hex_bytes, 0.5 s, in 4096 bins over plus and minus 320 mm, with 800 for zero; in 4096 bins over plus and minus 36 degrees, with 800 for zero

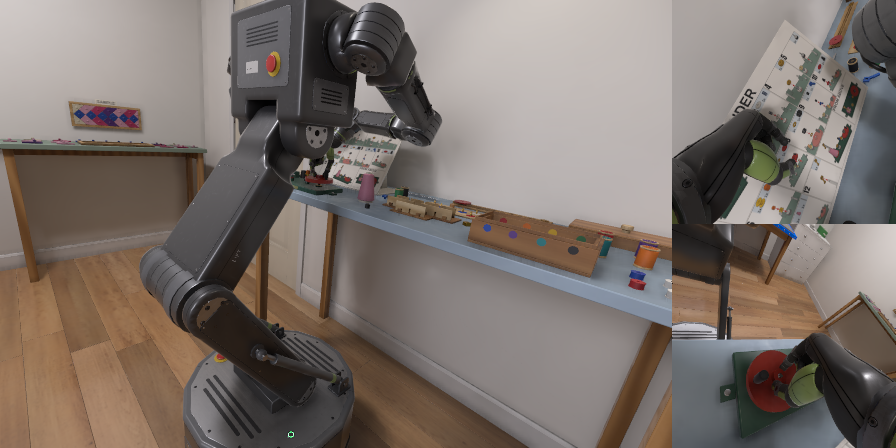R -44 142 1089, -1 100 -6, -99 -2 -12, 8, tips 16 31 124, 15 64 125, 7 45 62, -10 43 56, -22 41 51. L 15 10 1319, 0 100 1, -99 0 -11, 13, tips 15 -27 124, 15 -67 125, 6 -44 74, -10 -41 66, -21 -40 60. Base. Camera 1005, 3 28 96, 100 -9 0

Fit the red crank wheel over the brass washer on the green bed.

7FD7FC849800800800FFF800800800800800800800800800800800800800800800800800800800800800DEA800800800800800800800800800800800800800800800800800800
